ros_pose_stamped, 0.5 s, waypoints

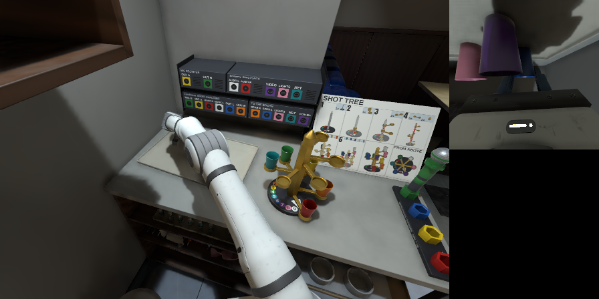R 917 250 58, 81 -13 -58, 16 99 0, 43. Base. Head -6 39. Camera 9 141 621, 77 -8 -63, -11 -99 0
pose: {position: {x: 0.9175, y: 0.2503, z: 0.0581}, orientation: {x: 0.070, y: 0.885, z: -0.035, w: 0.459}}
gripper: {position: 0.0427}
base: {forward: 0.0000, left: 0.0000, turn_left: 0.000}
head: {pan: -0.108, tilt: 0.685}

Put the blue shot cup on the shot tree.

pose: {position: {x: 0.9055, y: 0.2491, z: 0.1027}, orientation: {x: 0.082, y: 0.884, z: -0.040, w: 0.458}}
gripper: {position: 0.0378}
base: {forward: -0.0001, left: 0.0000, turn_left: 0.000}
